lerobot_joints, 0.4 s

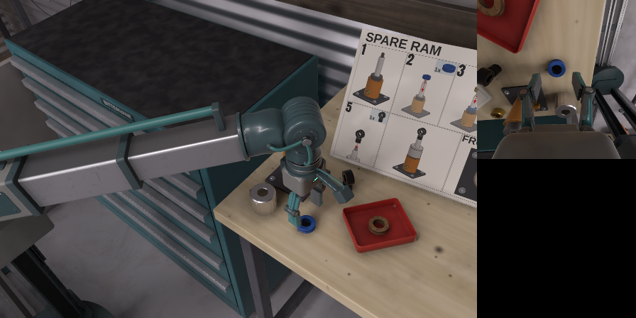R joints -44 96 173 174 0 -96 -131, 626 560 938, 0 0 -100, -9 -100 0, 56. Torso joints 597. Base. Camera 960 117 1646, -54 47 -70, 74 66 -13
{"j1.pos": -44.2, "j2.pos": 95.6, "j3.pos": 173.4, "j4.pos": 173.5, "j5.pos": -0.1, "j6.pos": -95.7, "j7.pos": -130.8, "grip.pos": 59, "t1.pos": 596.5, "forward.pos": 0.0, "left.pos": 0.0, "turn_left.pos": 0.0}

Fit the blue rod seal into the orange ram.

{"j1.pos": -44.2, "j2.pos": 94.7, "j3.pos": 173.0, "j4.pos": 173.1, "j5.pos": 0.0, "j6.pos": -94.8, "j7.pos": -130.8, "grip.pos": 59, "t1.pos": 596.5, "forward.pos": 0.0, "left.pos": 0.0, "turn_left.pos": 0.0}
